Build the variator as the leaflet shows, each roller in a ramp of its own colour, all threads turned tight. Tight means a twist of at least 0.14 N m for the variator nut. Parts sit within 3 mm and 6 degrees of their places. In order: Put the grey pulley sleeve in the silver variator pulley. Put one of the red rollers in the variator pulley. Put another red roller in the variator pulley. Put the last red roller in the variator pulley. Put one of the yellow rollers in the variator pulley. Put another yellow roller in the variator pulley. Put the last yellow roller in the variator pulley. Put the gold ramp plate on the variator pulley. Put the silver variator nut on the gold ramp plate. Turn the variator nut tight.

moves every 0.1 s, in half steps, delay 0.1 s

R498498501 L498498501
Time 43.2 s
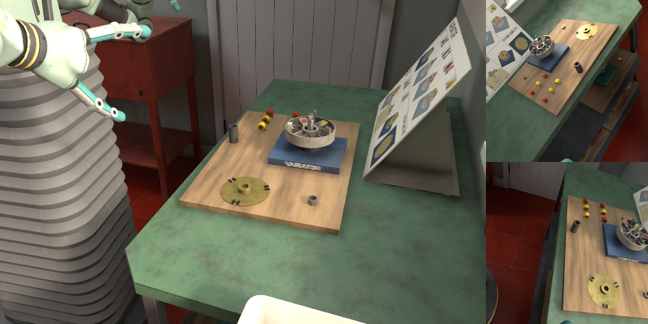C532 R444553410539545581584518449142t500418647i571541647m429541647e366568346 L448540541543543421415491448142t500582647i571459647m429459647e406580604

B502497499
B508489496
B515479493
B522468489
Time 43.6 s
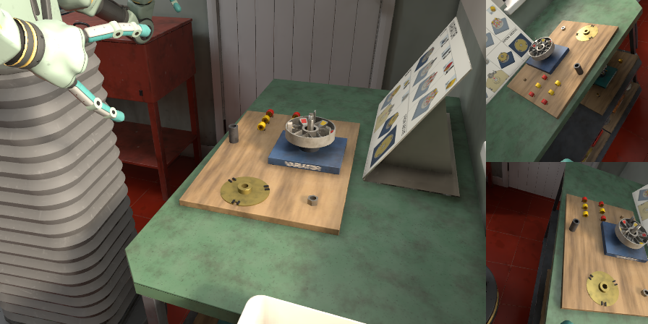C532 R444552408540545580584517449142t500418647i571541647m429541647e367568344 L449540539543543420414491449142t500582647i571459647m429459647e408580602

B528459486
B532453484
L497496495 B535449483
R495496503 B536447482
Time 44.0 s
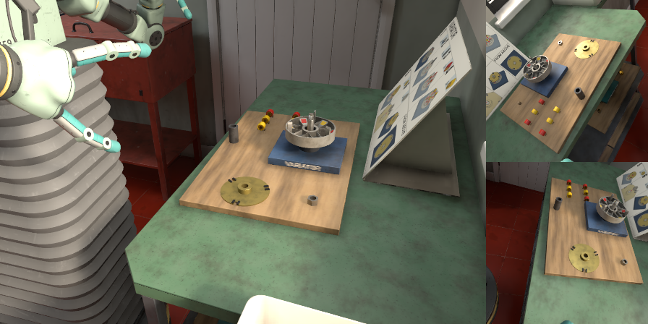C532 R449553381543545579582518445142t500418647i571541647m429541647e368568325 L460540512539544419412491453142t500582647i571459647m429459647e420580581

B535448482
B533451483
B529457485
B524464487
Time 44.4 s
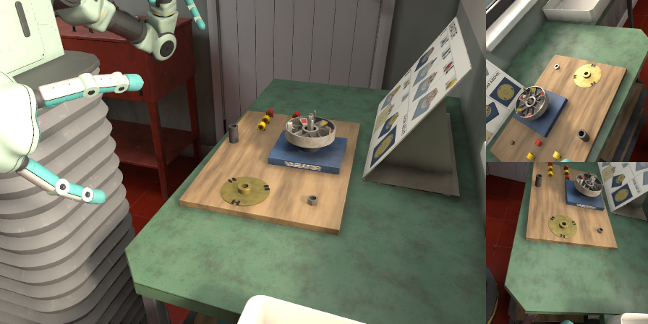C532 R452553352547545576579518441142t500418647i571541647m429541647e369568299 L470540482535544417410491457142t500582647i571459647m429459647e433580552

B518473491
B511484495
hold
hold
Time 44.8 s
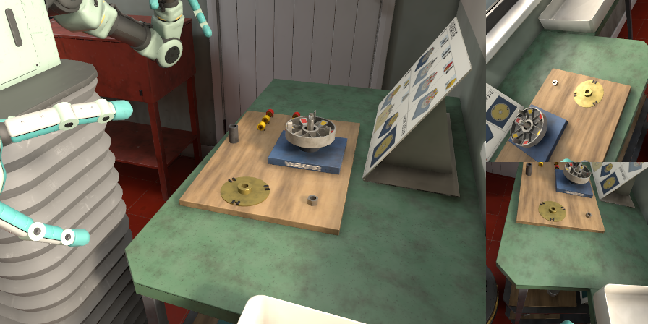C532 R453554337549544575578518439142t500418647i571541647m429541647e368568285 L474540467533544417409491459142t500582647i571459647m429459647e440580536

hold
hold
hold
hold
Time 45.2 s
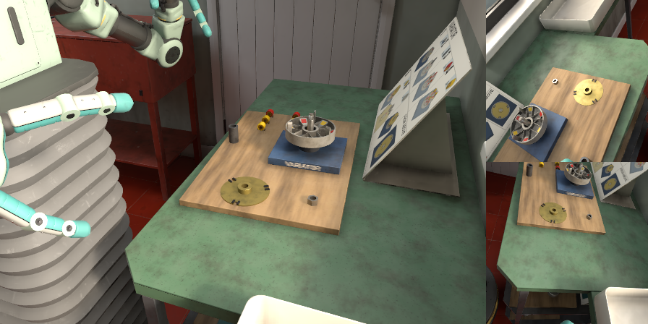C532 R453553340549545575577518439142t500418647i571541647m429541647e368568285 L473540469533543416409491459142t500582647i571459647m429459647e440580536

hold
hold
hold
hold
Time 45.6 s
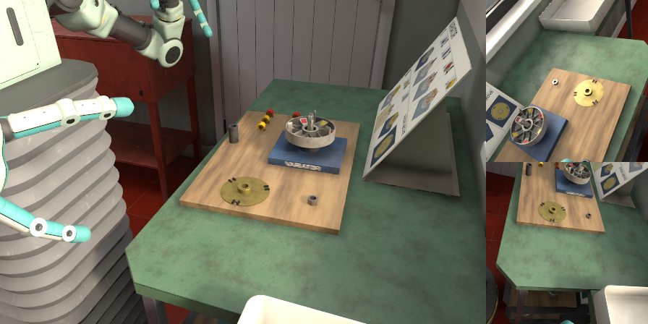C532 R453553339549545575578518439142t500418647i571541647m429541647e369568285 L474540468533544416409491459142t500582647i571459647m429459647e440580536

hold
hold
L503516501509500504500t500494500i495503500m505503500
L510538502521500509500t500488500i489506500m511506500
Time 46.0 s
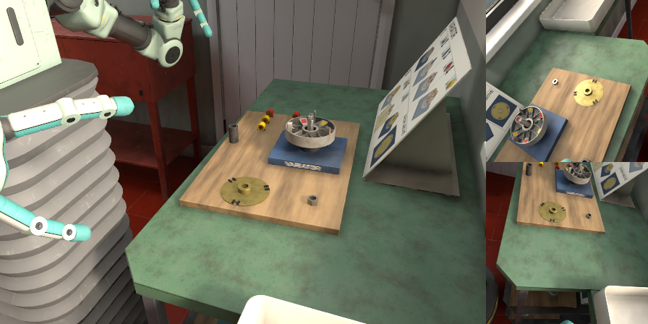C532 R453553339549545575578518439142t500418647i571541647m429541647e369568285 L474540468533544416409491459142t500582647i571459647m429459647e440580536

L520568503535500515500t500488500i490506500m510506500
L527590504549498519500t500491500i491505500m509505500
L533606503556498524500t500494500i490506500m509506500
L534610500559498525500t500495500i490506500m510506500e511412542
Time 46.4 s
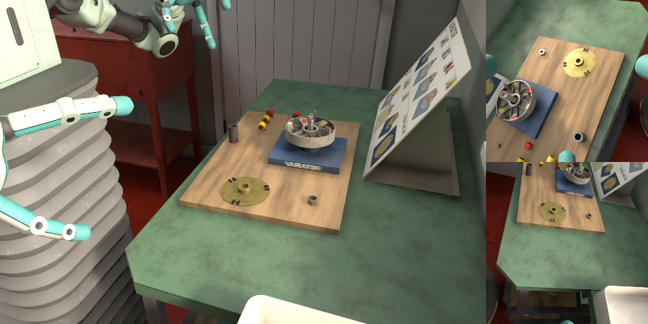C532 R453553339549545575578518439142t500418647i571541647m429541647e369568285 L478554469528565429410492457120t500568647i559466647m441466647e437575542

L530598500552498522500t500495500i490506500m510505500
L523580501543498518500t500493500i490506500m510505500
L520568503537498514500t500493500i490506500m510506500
L520566503534498513500t500492500i490506500m510506500e541444496
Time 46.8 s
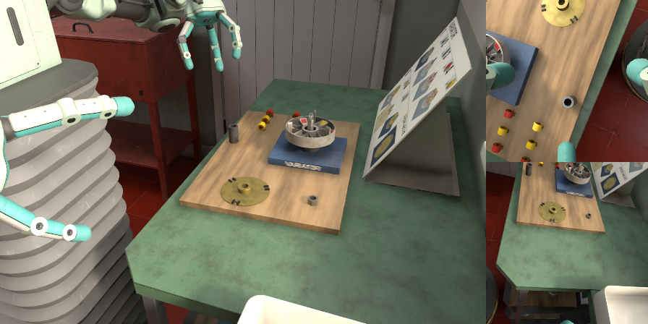C532 R453553339549545575577518439142t500418647i571541647m429541647e369568285 L483572470518587453411493454096t500561647i546473647m453473647e440559548

L520566503533498512500t500492500i490506500m510506500e550470480
L519564501533500512500t500491500i490506500m510506500e557496467
L519566501534500513500t500491500i490506500m511506500e561512458
L522578499541500517500t500490500i495503500m505503500e573526441
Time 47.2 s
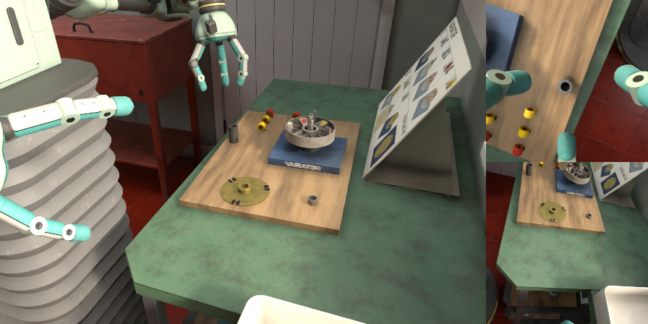C532 R453553339549545575577518439142t500418647i571541647m429541647e368568285 L487585471511596473412496452071t500550647i535480647m465480647e448552546

L524594498546498518500t500488500i495502500m505503500
L520586499537498514500t500488500
L509568500524500507500t500497499i494503498m506503498
L501538502511500503500t500491497i486508495m514508495
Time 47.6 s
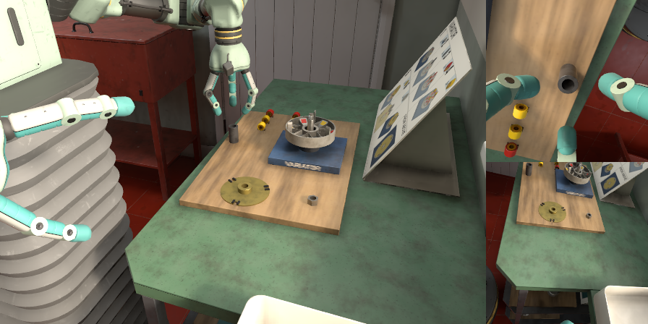C532 R453553339549545575577518439142t500418647i571541647m429541647e368568285 L491600471501600497413499451053t500537647i529483647m471483647e460557535

L496516502t500497500i501500500m499500500
Lm496498501
hold
Li503498501
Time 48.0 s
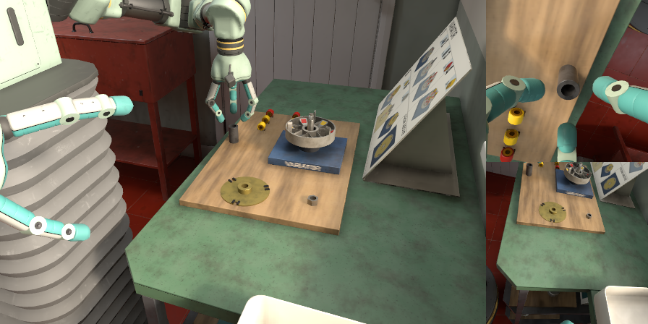C532 R453553339549545575578518439142t500418647i571541647m429541647e368568285 L491604472500600500413500451047t500533647i527485646m473485646e461558534

hold
hold
hold
L496494502
hold
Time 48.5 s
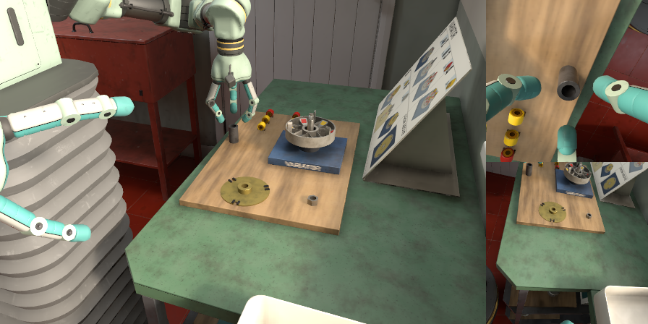C532 R453553339549545575578518439142t500418647i571541647m429541647e368568285 L491604472500600500413500451050t500533647i528483647m472484646e461558533

hold
hold
L496516502t500496500i497502500m502501501
L496534505t500494500i496503500m503502501
L494546506i495503500m504502500
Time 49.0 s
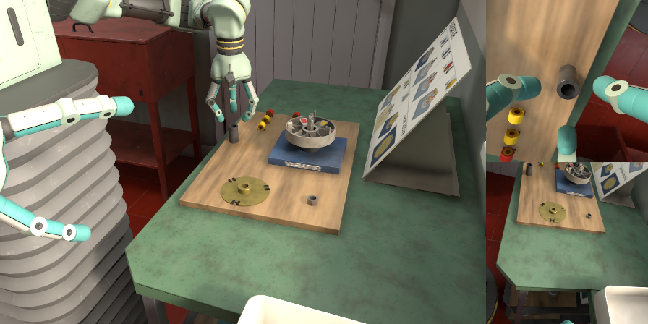C532 R453553339549545575578518439142t500418647i571541647m429541647e368568285 L491604472500600500413500451049t500532647i528484647m472484646e461558534

L496542505t500494500i495503500m505503500
L497528504t500495500i495503500m505503500
Lt500495500i495503500m505503500
Lt500495500i495503500m505503500
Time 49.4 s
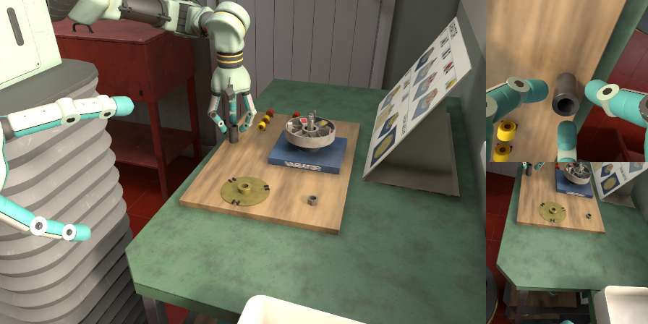C532 R453553339549545575578518439142t500418647i571541647m429541647e368568285 L490612473500600500413500451035t500525647i522487647m477487647e459561534

Lt500495500i495503500m505503500
Lt500495500i495503500m505503500
Lt500495500i495503500m505503500
Lt500494500i499500500m505503500
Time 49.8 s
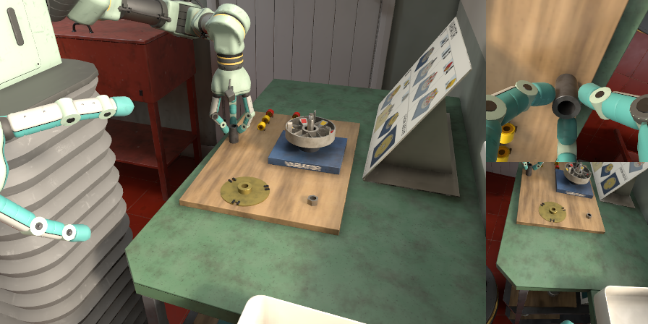C532 R453553339549545575578518439142t500418647i571541647m429541647e368568285 L490612473500600500413500451023t500519647i517490647m483490647e458562534

Lt500496499i495503498m504502498
Lt500491495i487508493m512507493
Lt500488493i483510490m515509490
L498494501
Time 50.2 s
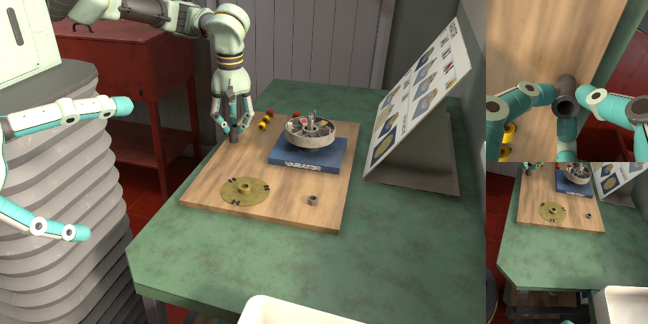C532 R453553339549545575578518439142t500418647i571541647m429541647e368568285 L490612473500600500413500451019t500517647i516491647m485491647e458562534

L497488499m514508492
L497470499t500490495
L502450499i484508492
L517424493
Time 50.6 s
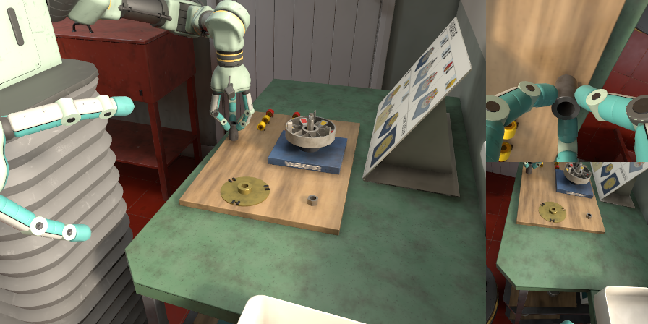C532 R453553339549545575578518439142t500418647i571541647m429541647e368568285 L490611472500600500413500451018t500516646i516492647m485492646e459561534

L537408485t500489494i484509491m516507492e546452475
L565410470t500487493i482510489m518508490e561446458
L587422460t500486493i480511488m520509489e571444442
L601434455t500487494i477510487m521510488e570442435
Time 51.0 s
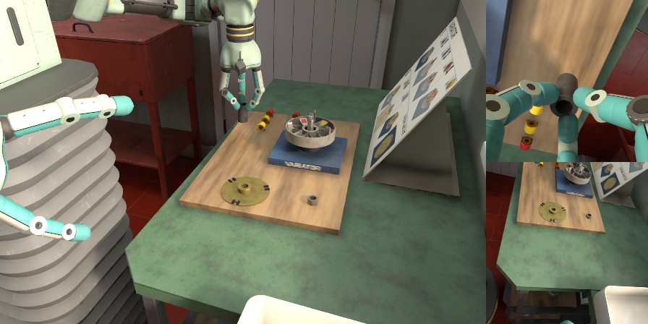C532 R453553339549545575578518439142t500418647i571541647m429541647e368568285 L499595469500600500413500451004t500510643i509496643m491495643e466553531

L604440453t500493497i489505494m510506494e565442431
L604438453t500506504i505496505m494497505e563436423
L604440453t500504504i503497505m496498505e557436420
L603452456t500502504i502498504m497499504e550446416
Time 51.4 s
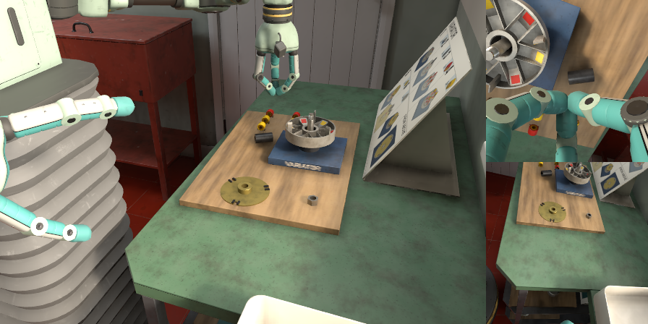C532 R453553339549545575578518439142t500418647i571541647m429541647e368568285 L518584460499600500413499451002t500510644i508496644m493496644e478542518

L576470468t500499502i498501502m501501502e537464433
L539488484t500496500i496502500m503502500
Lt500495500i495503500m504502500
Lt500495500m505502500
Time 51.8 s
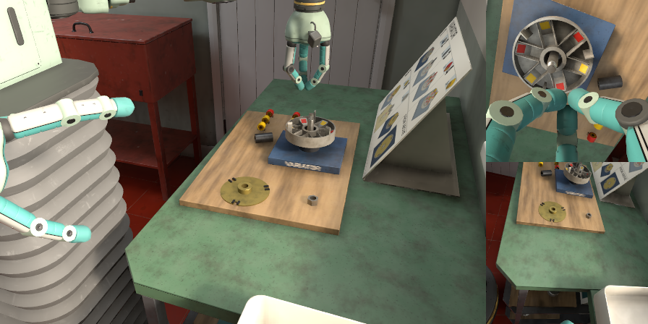C532 R453553339549545575578518439142t500418647i571541647m429541647e368568285 L530579455499600500413499451003t500510647i508496647m492495647e485534507

Lt500497499i496503498m504502498
L492504506501494497500t500500498i498501497m502501498
L480516513501484493500t500508499i506497499m494497499
L461536525500468484500t500513500i514492500m486492500
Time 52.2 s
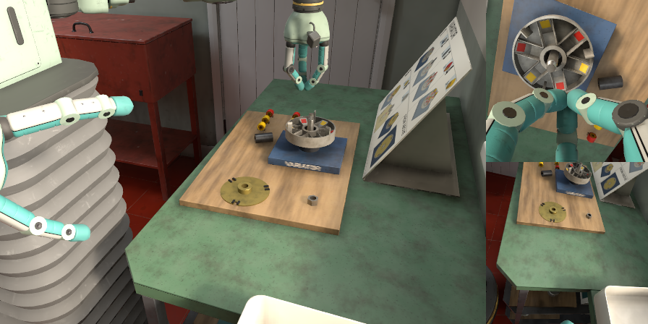C532 R453553339549545575578518439142t500418647i571541647m429541647e368568285 L530580455500600500413500450000t500508647i507496647m493496647e485535507

L440556541499452473500t500518500i517490500m484491500
L427572550497442465500t500513500
L421580556494436463500i507496500m493496500
L425584551490438464500
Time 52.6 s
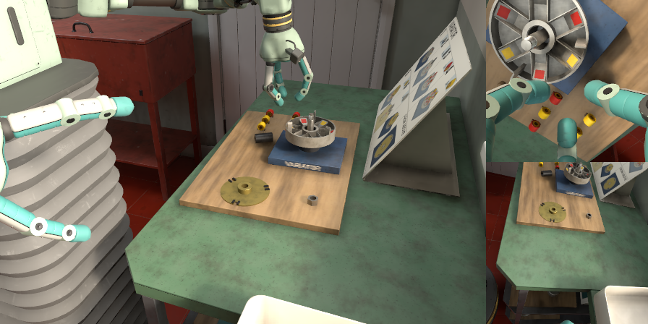C532 R453553339549545575578518439142t500418647i571541647m429541647e368568285 L520591463517598503433514427036t500526646i522487646m478488646e477543519

L438590545487446468500
L456586533489460476500
L476572519492476486500e464542522
L490546510497488495500e482532505
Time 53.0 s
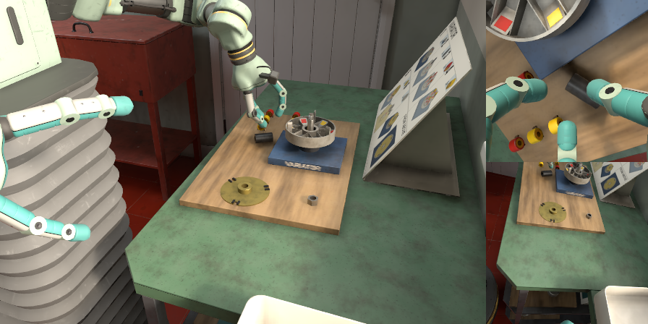C532 R453553339549545575578518439142t500418647i571541647m429541647e368568285 L511607470534594504462518409039t500527646i524486647m476486647e465553532

L497522504e495518498
hold
hold
hold
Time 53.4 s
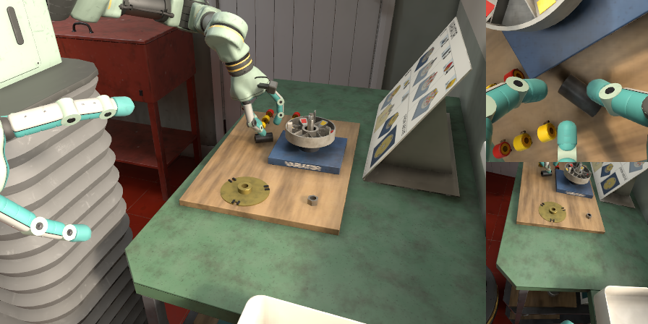C532 R453553339549545575578518439142t500418647i571541647m429541647e368568285 L510611471535593505465518408039t500527646i524486647m476486647e462557533

L498508501
L501518502499498498500
L503526501e502508495
L504526500e503506494
L505522502e503504494
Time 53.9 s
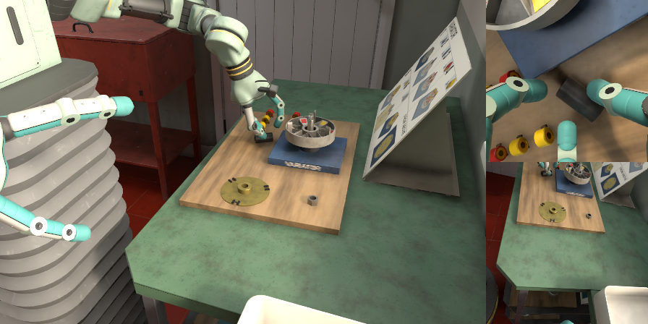C532 R453553339549545575578518439142t500418647i571541647m429541647e368568285 L511614471536593505466518408039t500527646i524486647m476486647e462558533

L505518502
L503512501
hold
L498500501
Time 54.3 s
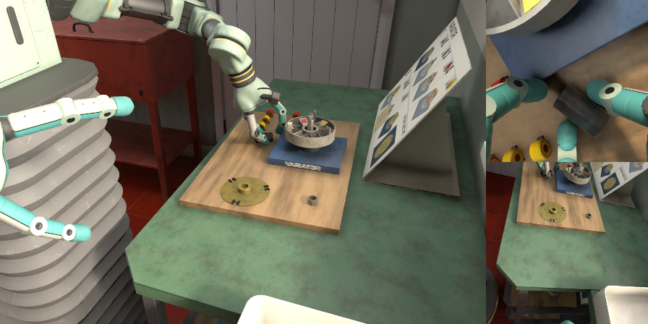C532 R453553339549545575578518439142t500418647i571541647m429541647e368568285 L512618471536593505466518408039t500527646i523486647m476486647e462559532

hold
hold
Lt500496500i497502500m504502500
Lt500495500i496503500
Lt500495500m504502500
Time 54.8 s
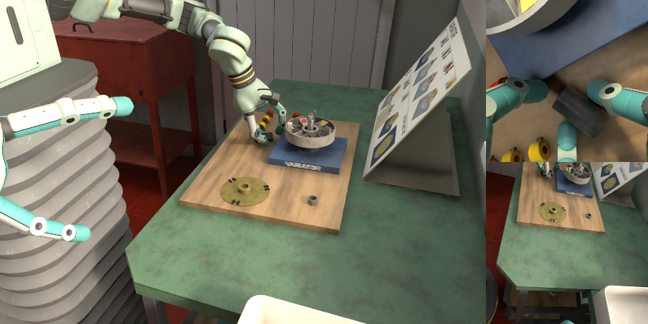C532 R453553339549545575578518439142t500418647i571541647m429541647e368568285 L512618471536593505466518408037t500527646i523487646m477487647e462559532

Lt500495500i496503500m504502500
Lt500499500i499501500m502501500
Lt500497499i496502498m504502498
Lt500495497i493504496m508505496
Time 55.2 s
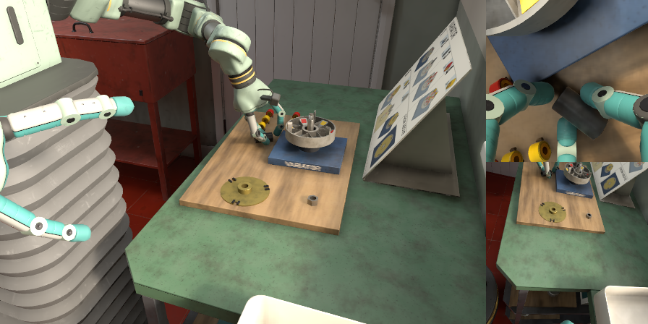C532 R453553339549545575578518439142t500418647i571541647m429541647e368568285 L512618471536593505466518408027t500521647i518490647m481489647e462559532

Lt500496498i496502498m505503498
Lt500496498i497502499m504503498
Lt500495498i496502499m505504498
Lt500494498i495503498m507505497
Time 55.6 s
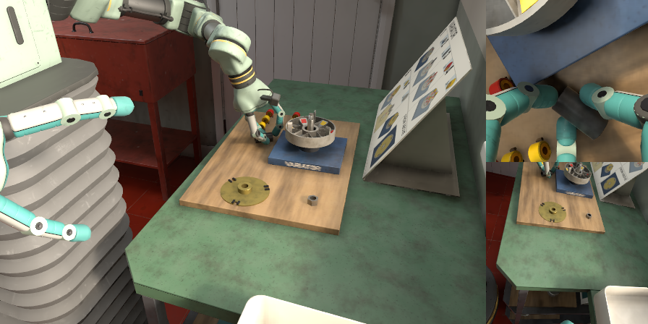C532 R453553339549545575578518439142t500418647i571541647m429541647e368568285 L512618471536593505466518408023t500521646i515491645m483489646e462559532

Lt500493498i494503498
L497494499500502500500m507506497
L495480496501510502500
L491468487502522504500
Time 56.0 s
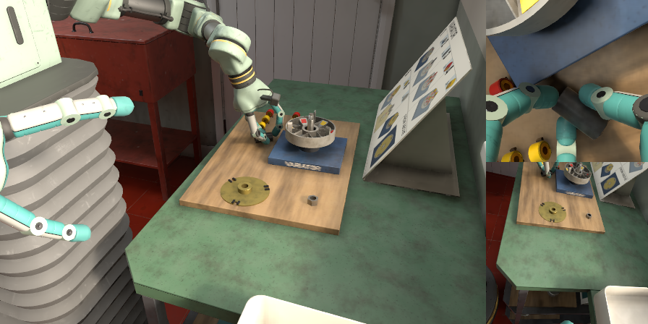C532 R453553339549545575578518439142t500418647i571541647m429541647e368568285 L512618471536593505466518408022t500520646i514492645m483489646e462559532

L483470468502550508500
L475480450501578511500
L470490439500596509500t500493497i495503497m509507495
L468494436498604505500t500492496i494504496m510508494
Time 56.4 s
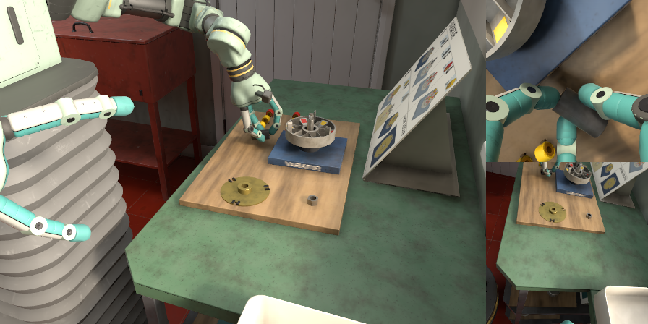C532 R453553339549545575578518439142t500418647i571541647m429541647e368568285 L510614467533594499448517416021t500520646i513492645m483490646e463556532

L465496435496606500500t500490496i492505496m512509494
L468498436493602495500i493504496m511509494
L470504444492590493500i496502498
L476510456491572491500m510511494
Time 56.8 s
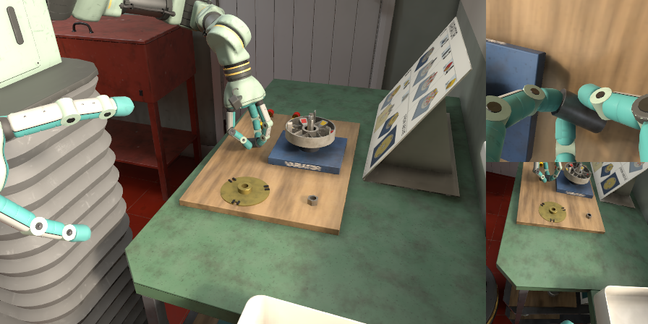C532 R453553339549545575578518439142t500418647i571541647m429541647e368568285 L503614453522595477405515472018t500519646i511494643m484489645e464555532

L486518474494544494500
L492522489
hold
L496508502m508512494
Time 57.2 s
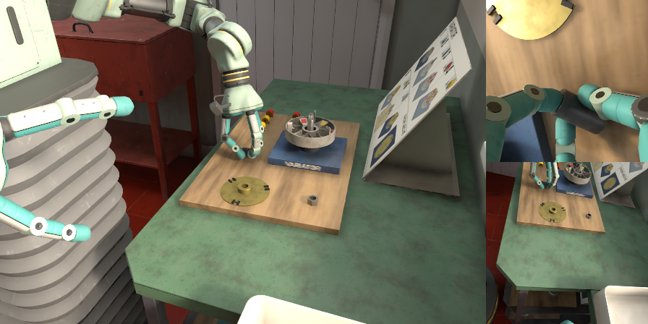C532 R453553339549545575578518439142t500418647i571541647m429541647e368568285 L500617447516593468402518504018t500519646i511494643m484489645e464557531

hold
hold
hold
L498504501508500507500i494502497m507513495
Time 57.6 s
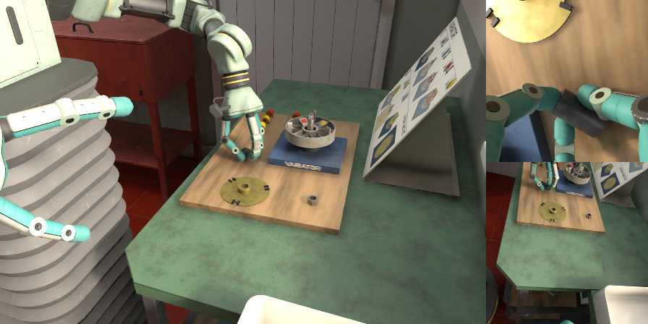C532 R453553339549545575578518439142t500418647i571541647m429541647e368568285 L500618447516593468402519504019t500519646i512493644m485489645e464557531

L497504499519500510500
L499504498524500512500
L499504498524498512500m506514495
hold
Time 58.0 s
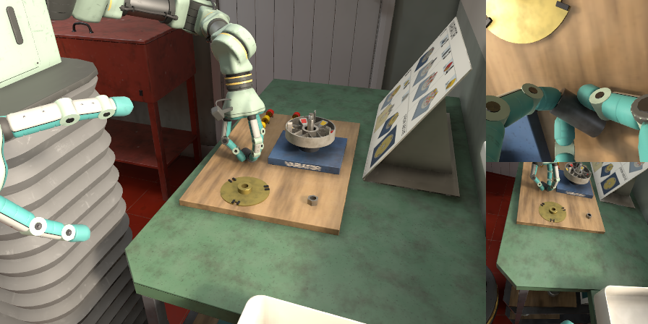C532 R453553339549545575577518439142t500418647i571541647m429541647e368568285 L500618446512596476401514506019t500519646i512493644m485489645e468557526

hold
Lt500491496i495501498m506514495
hold
hold
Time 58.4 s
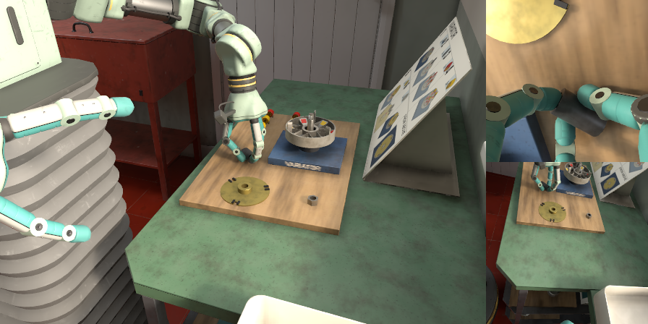C532 R453553339549545575578518439142t500418647i571541647m429541647e368568285 L501618446509598482401510506018t500519646i512493644m484489645e471557523

Lt500493497i497501498m505510496
Lt500498499i499500499m502504499
Lt500501500i501500500m499500500
Lt500502500i502499500m498499500
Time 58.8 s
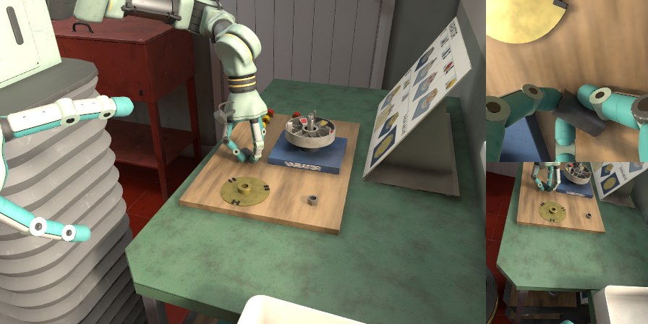C532 R453553339549545575578518439142t500418647i571541647m429541647e368568285 L501618446509598482401510506019t500519646i512493644m484489645e471557523

Lt500503500i503498500m497499500
L498498501500500500500t500504500i503498500m497499500
Lt500511500i513492501m490495500
Li513493502m491496501
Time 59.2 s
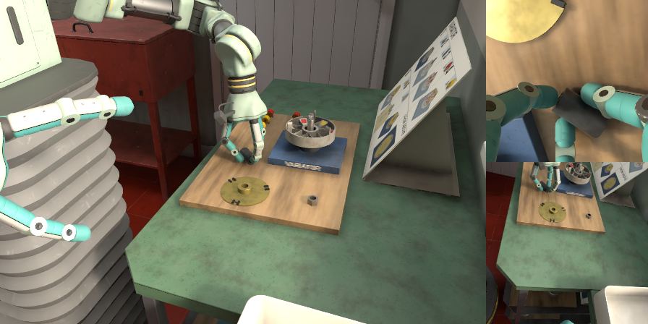C532 R453553339549545575578518439142t500418647i571541647m429541647e368568285 L500619446509598482401510506026t500523646i515491644m481487645e471557523

hold
Li505497501
hold
Lm499500500
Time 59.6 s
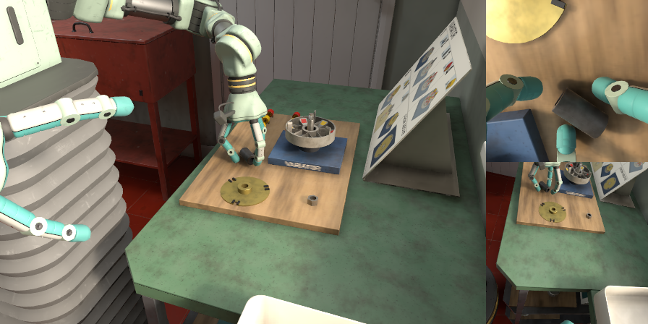C532 R453553339549545575578518439142t500418647i571541647m429541647e368568285 L500619446508598482401510506048t500532646i528484646m472483646e471557523

L499494503
L497484504496500497500
L496474509488500495500
L490474519469500485500
L485480531451500476500
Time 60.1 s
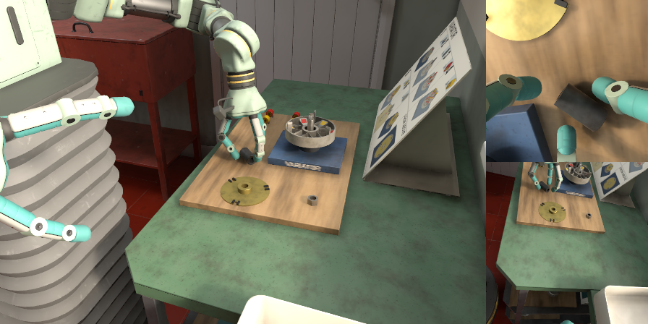C532 R453553339549545575578518439142t500418647i571541647m429541647e368568285 L500616447510597478401512505049t500532646i528484646m472483646e470556524

L481484537442500472500
L482486534441500470500
L485486531447500474500
L487488523456500478500e434468551
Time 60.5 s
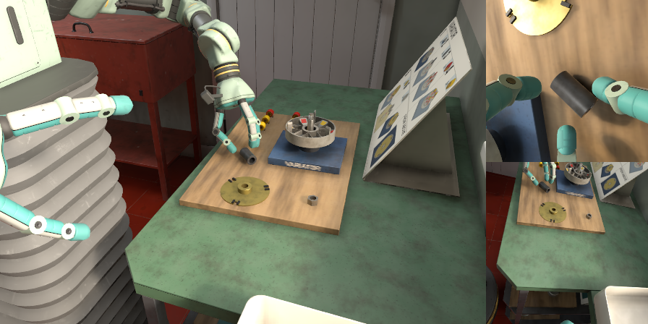C532 R453553339549545575578518439142t500418647i571541647m429541647e368568285 L498613452525581448404529499049t500532646i528484646m472483646e453552542

L492490518469500485500
L496494509482500492500
L497496504
hold
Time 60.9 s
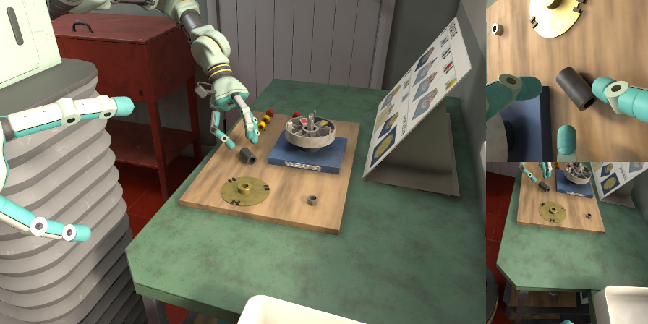C532 R453553339549545575578518439142t500418647i571541647m429541647e368568285 L497612454532568434407536493049t500532646i528484646m472483646e444546549

hold
hold
L498506496499502498500
L499516494499504498500
L501522488497506499500
